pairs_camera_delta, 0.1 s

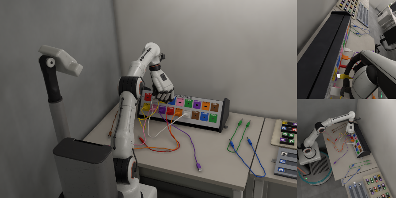R 66 12 2078, -23 78 58, 73 53 -43, 1, tips 24 50 153, 30 82 157, 9 64 89, -14 61 79, -31 59 72. Base. Camera 1178, -7 -87 -50

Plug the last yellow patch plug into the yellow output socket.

position x=+2 y=+1 z=+6 rotation rx=-0.8 ry=+2.8 rz=+0.4 grip=-1 thumb thumb_x=+5 thumb_y=+17 thumb_z=-7 index index_x=-1 index_y=-17 index_z=-10 middle middle_x=+0 middle_y=+0 middle_z=+0 ring ring_x=-1 ring_y=+0 ring_z=+0 little little_x=+1 little_y=+0 little_z=+0 | base forward=+0 left=+0 turn_left=+0.0
